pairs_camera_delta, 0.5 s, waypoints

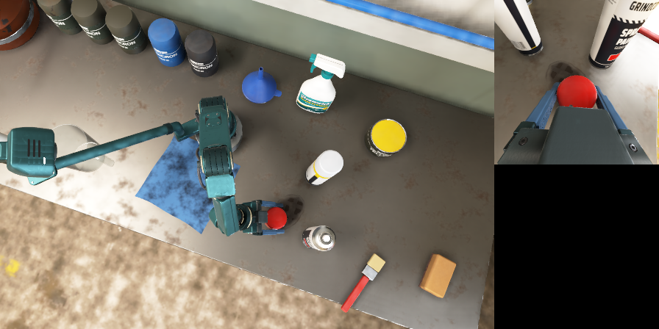R 96 161 978, 70 13 70, 2 98 -21, 65. Camera 1913, 1 -21 -98

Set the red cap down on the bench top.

position x=+0 y=-2 z=-8 rotation rx=-0.2 ry=-0.1 rz=-0.2 grip=+15
